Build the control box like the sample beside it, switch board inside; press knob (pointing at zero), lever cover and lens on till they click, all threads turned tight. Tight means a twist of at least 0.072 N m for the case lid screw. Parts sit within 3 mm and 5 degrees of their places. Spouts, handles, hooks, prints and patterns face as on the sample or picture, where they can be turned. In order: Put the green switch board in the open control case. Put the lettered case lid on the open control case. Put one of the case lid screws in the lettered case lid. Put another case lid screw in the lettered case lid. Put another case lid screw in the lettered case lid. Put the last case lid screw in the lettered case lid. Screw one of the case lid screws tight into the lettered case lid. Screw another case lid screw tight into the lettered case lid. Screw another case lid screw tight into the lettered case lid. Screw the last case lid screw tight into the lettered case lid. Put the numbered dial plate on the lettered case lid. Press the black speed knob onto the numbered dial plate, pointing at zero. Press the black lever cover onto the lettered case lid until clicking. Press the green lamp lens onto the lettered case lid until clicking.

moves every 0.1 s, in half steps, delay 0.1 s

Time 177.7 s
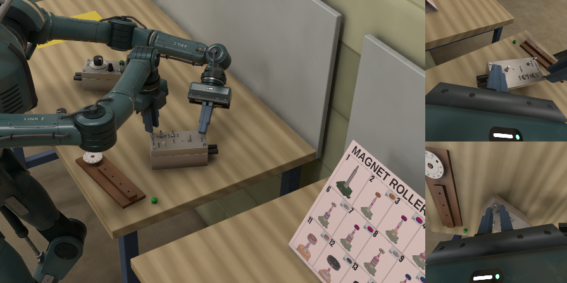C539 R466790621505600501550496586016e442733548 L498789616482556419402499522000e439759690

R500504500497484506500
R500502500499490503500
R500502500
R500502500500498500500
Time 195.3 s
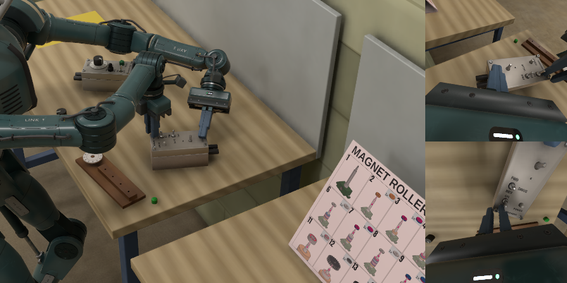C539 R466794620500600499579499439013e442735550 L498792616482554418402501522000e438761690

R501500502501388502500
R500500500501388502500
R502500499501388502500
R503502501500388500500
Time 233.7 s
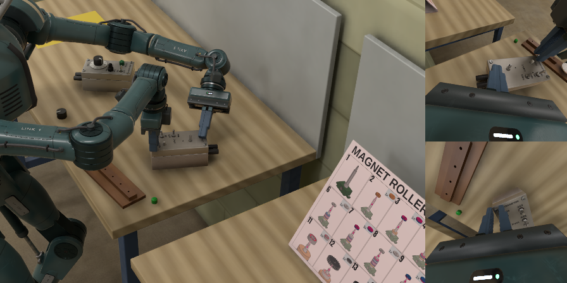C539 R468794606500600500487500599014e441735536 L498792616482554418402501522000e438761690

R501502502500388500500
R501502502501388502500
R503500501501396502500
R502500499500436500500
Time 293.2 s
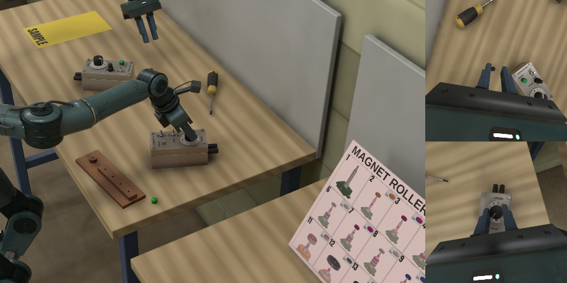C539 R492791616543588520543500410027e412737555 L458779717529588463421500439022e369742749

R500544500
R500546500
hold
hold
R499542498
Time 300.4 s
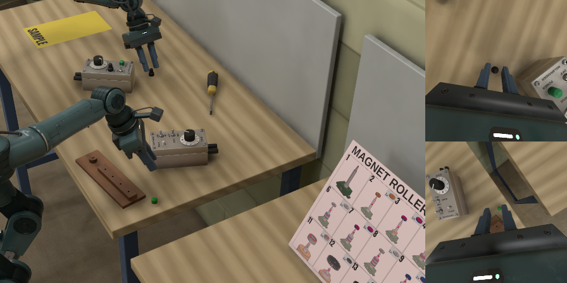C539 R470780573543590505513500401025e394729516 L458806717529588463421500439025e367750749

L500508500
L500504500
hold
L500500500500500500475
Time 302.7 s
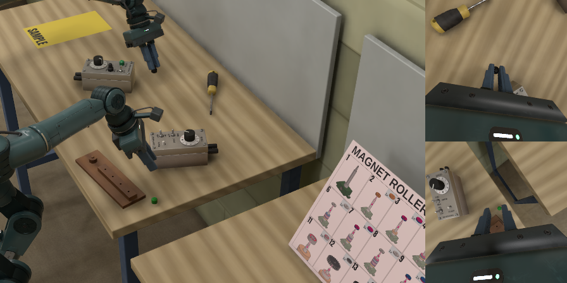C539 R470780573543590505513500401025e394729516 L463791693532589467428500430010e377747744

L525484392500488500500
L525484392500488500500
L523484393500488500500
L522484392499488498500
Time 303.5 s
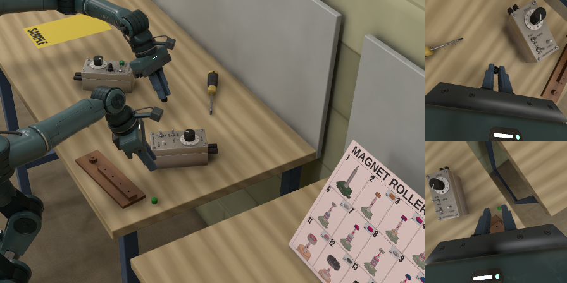C539 R470780573543590505513500401025e394729516 L473784646538589474443500418010e401746715

L524486395499488498500
L522488401499488498500
L518494417499490498500
L515500437499492498500
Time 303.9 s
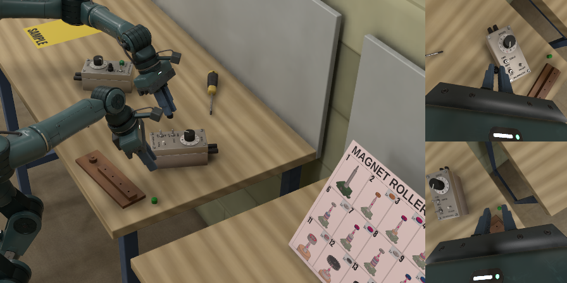C539 R470780573543590505513500401025e394729516 L478782627540588476449500414010e407744700

L509506463
L504508482
L502506495
hold
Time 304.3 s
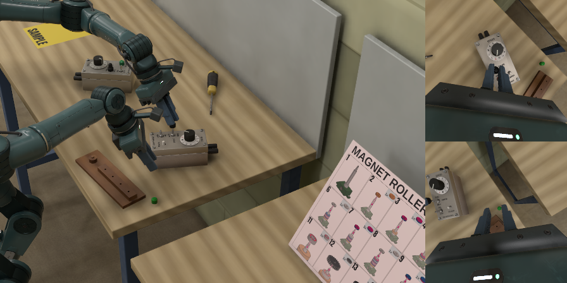C539 R470780573543590505513500401025e394729516 L479783620541588477452500412010e409743691

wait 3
L500502500
L500504500
L500506500
L500510500
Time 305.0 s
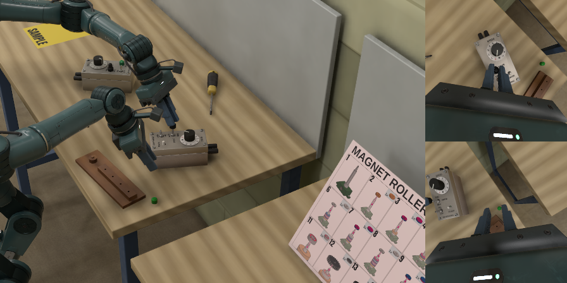C539 R470780573543590505513500401025e394729516 L479784620541588477452500412010e409744690

L500514500
L500518500
L500520500
L500520500
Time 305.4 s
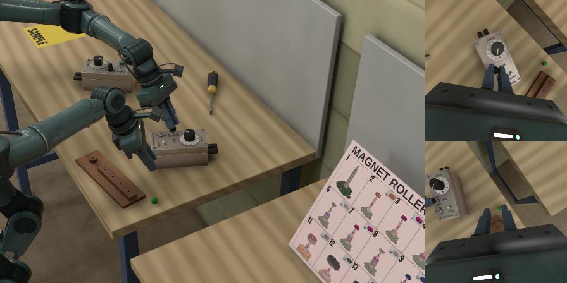C539 R470780573543590505513500401025e394729516 L479787620541588477452500413010e408746690

L500518500
L500512500
L500508500
hold
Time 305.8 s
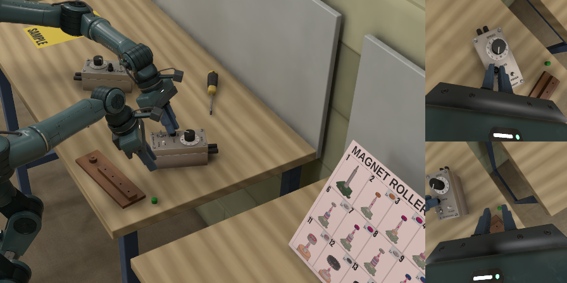C539 R470780573543590505513500401025e394729516 L479790620542588477452500413010e408747690

hold
L500510500
L500514500
L500520500
L502528499
L502536499
L501542502
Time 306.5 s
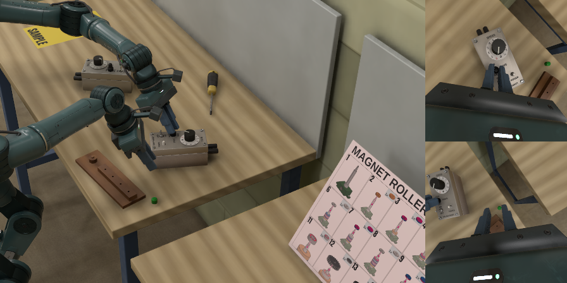C539 R469780573543590505513500401025e394729516 L480790620543587476452500413010e408747690

L501544502
L501546502
hold
R506504499
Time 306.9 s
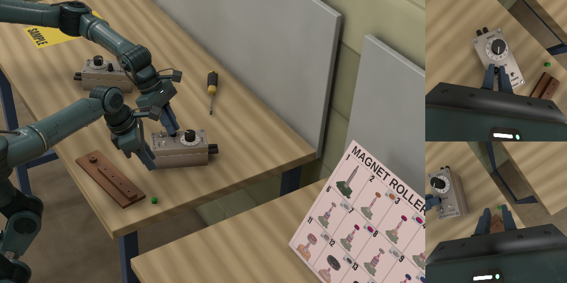C539 R469780573543590505513500401025e394729516 L480790620544586476451500413010e408748691

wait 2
L501542502
L499536503
L499524503
L499512503
L497502502503498505500
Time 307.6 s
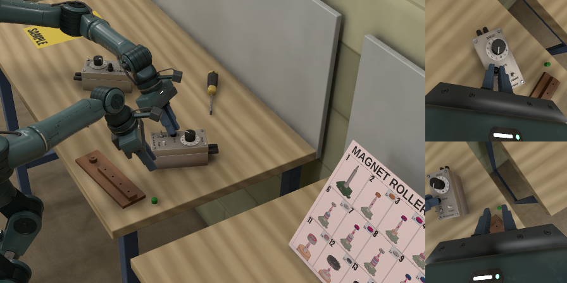C539 R470780573543590505513500401025e394729516 L480790620543587476451500413010e408747691

L497494502
L498492501
L500492500
hold
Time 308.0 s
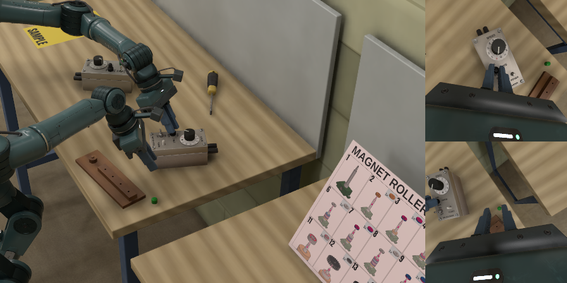C539 R470780573543590505513500401025e394729516 L479790620542588477452500412010e408746690

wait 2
L500500500
L500502500
L500506500
L500508500
hold
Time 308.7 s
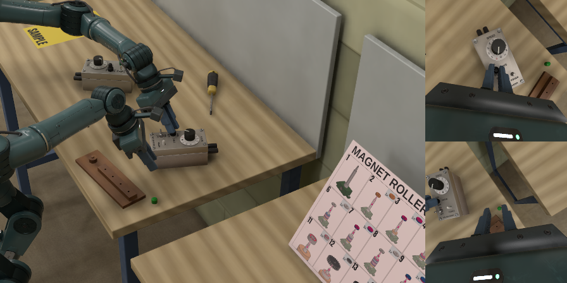C539 R470780573543590505513500401025e394729516 L480790620542588477452500412010e408747690

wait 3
L498502501501500502500
L500504500
hold
hold
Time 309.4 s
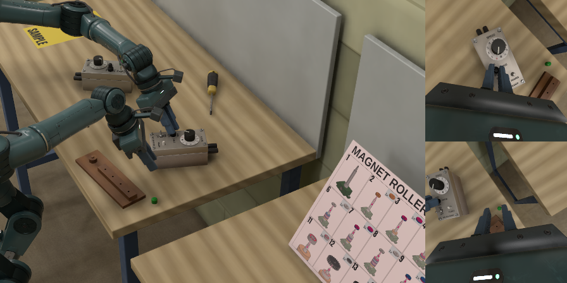C539 R470780573543590505513500401025e394729516 L480790620542588477452500412010e408747690

L501504502500500500510
L501504502500500500508
L500502500501500502500
hold
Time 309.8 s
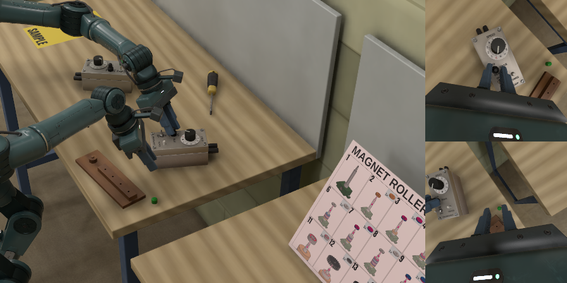C539 R470780573543590505513500401025e394729516 L480791620542588477452500412018e408747690

hold
L500500500
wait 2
R500508500500500500503 L500496500
R500520500 L500492500
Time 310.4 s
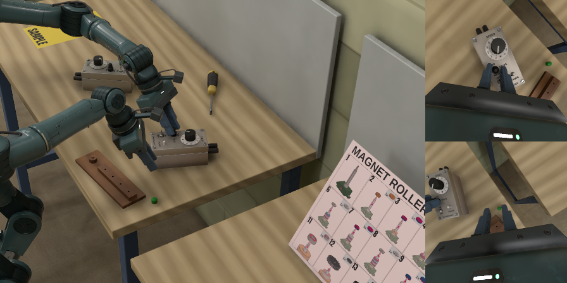C539 R470780573543590505513500401025e394729516 L480791620541588477452500412018e408747690

R500538500 L500484500
R500552500 L498478501
R500564500 L488472507500502500500
R500570500 L473470513501506502500
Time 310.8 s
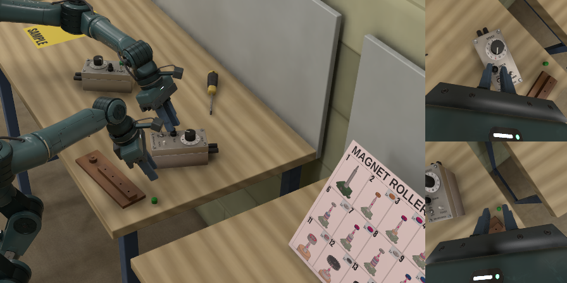C539 R470791573543590505513500401028e395734516 L478786620541588477452500413018e408745691

R500564500e502522503 L451472523503508505500
R500552500e502514503 L431476532504512507500
R498532501 L412482540502514508500
R498520501 L401488544502516508500
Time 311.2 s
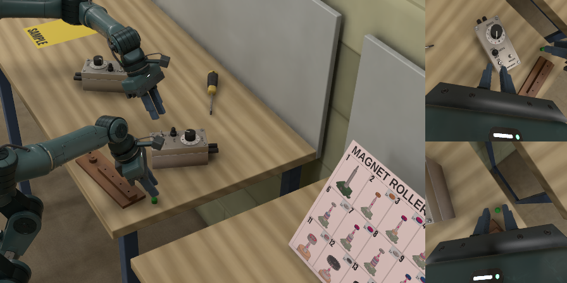C539 R470803573543590505513500401028e395738517 L465781627536590476445500417018e406743704

L396490544502516508500
L398490543502516508500
L411492538502514508500
L431492532501512506500
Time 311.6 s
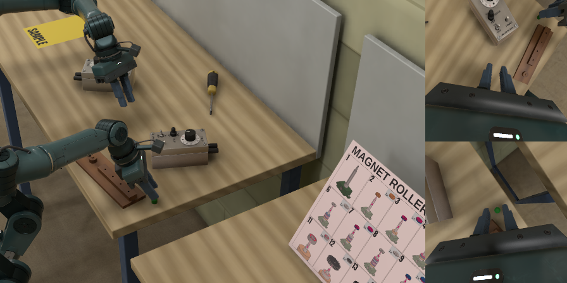C539 R470804573543590505513500401028e395738517 L446778635530592473437498423018e401744716

L454496521500508504500
L474500510
L489500504
hold
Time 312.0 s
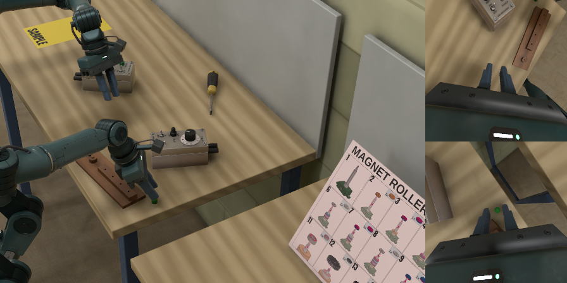C539 R470804573543590505513500401028e395738517 L437777639527592472433497426018e397744723

hold
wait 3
L501500497
Le502492499
hold
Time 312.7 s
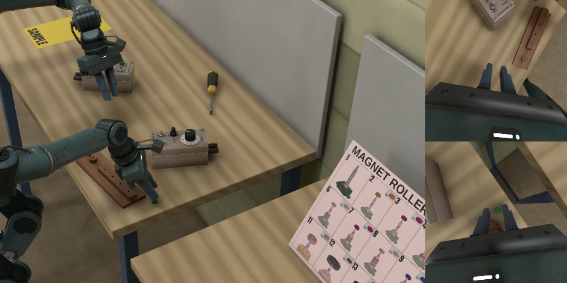C539 R470804573543590505513500401028e395738517 L437777639526592472433497426018e397743723

L501498502
hold
hold
R500504500
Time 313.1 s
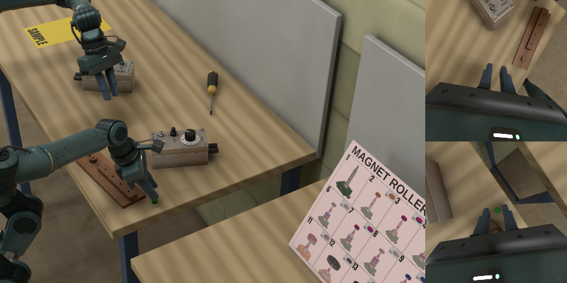C539 R470804573543590505513500401028e395738517 L437777639526592472433497426018e397742723

R502508499
R502514499
R503518501
R501522502
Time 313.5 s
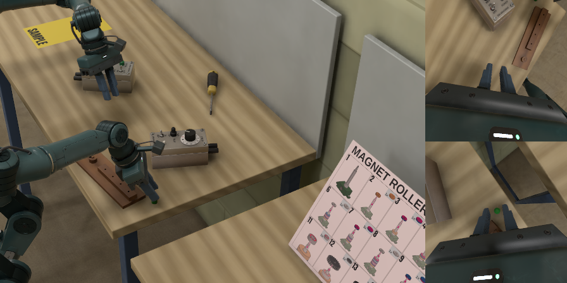C539 R470805573543590505513500401028e395739518 L437777639527592472433497426018e397742723

R500522500
R501518497
R502510499
R500504500
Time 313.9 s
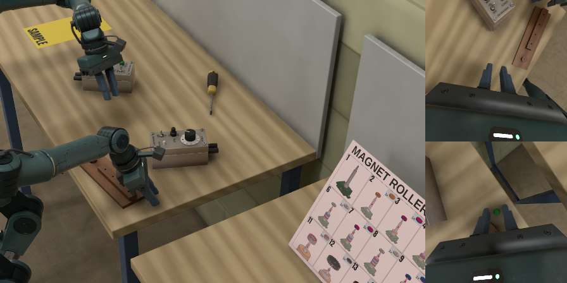C539 R470810573543590505513500401028e396741518 L437777639527592472433497426018e397742723

hold
R500500500500500500472
hold
R500500500
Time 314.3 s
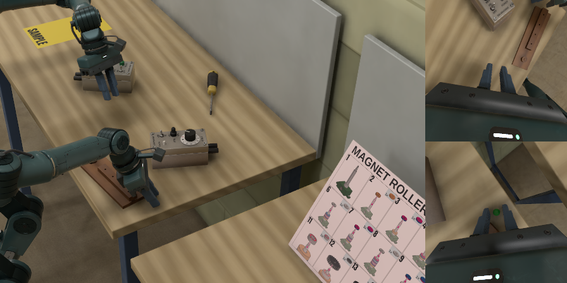C539 R471810573543590505513500401024e396741519 L437777639527592472433497426018e397742723

hold
hold
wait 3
R500498500
R500492500
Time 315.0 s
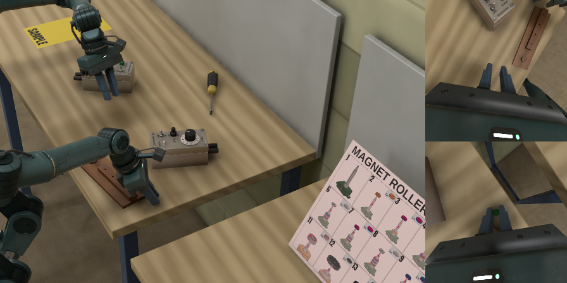C539 R470810573543590505513500401014e396741519 L437777639527592472433497426018e397742723

R500484500
R501476502
R501466511500498500500
R504456523500496500500
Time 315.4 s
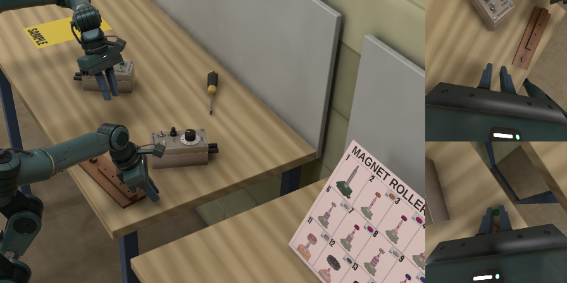C539 R471805574543590505513500401014e396739518 L437777639527592472433497426018e397742723

R505450545500492500500
R506448565500488500500
R509450586500486500500e534474550 Le500502500
R512452596500486500500
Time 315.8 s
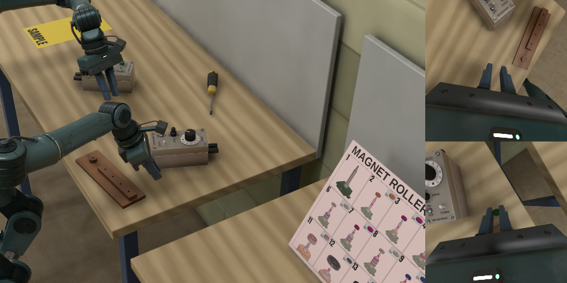C539 R472795584543590508520500402014e399736522 L437777639527592472433497426018e397742723

R511460597500486500500
R510468593500486500500
R510484575500488500500
R508496555502492499500
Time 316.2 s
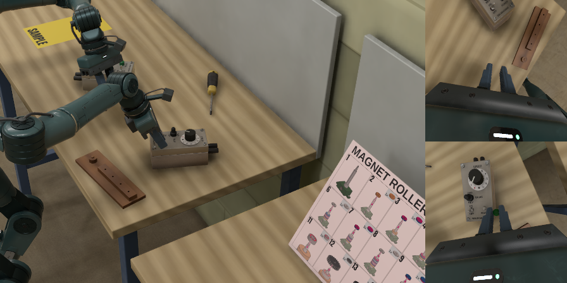C539 R474787606541590513531499405014e408732539 L437777639527592472433497426018e397743723

R503508530502496499500
R501512513
R500508504500498500500
hold
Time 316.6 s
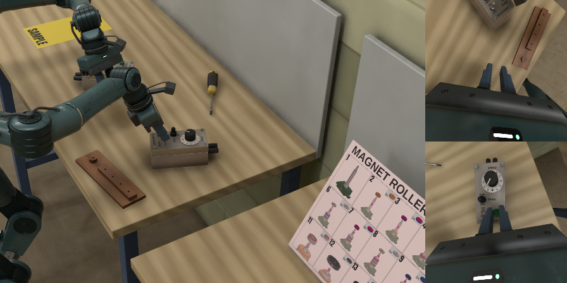C539 R475789611541590514533500406014e409733542 L437777639527592472433497426018e397743723

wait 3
R500502500
R502504499
R503506501
R501508502
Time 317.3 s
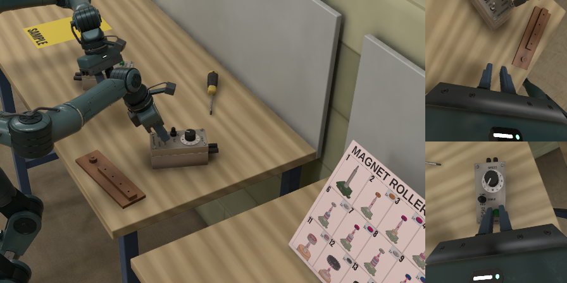C539 R475789611541590514533500406014e409733542 L437777639527592472433497426018e397743723

R501512502
R500514500
R500516500
R500512500
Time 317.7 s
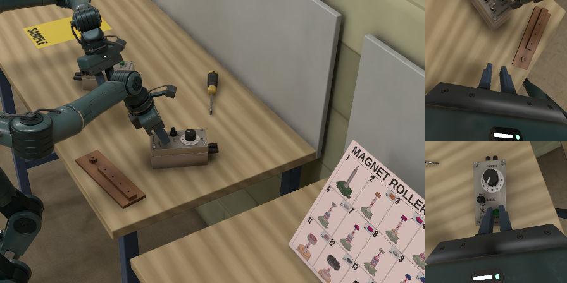C539 R475792611541590514533500406014e409735542 L437777639527592472433497426018e397743723

R500508500
R500506500
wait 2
R500508500
R502512499
R502518499
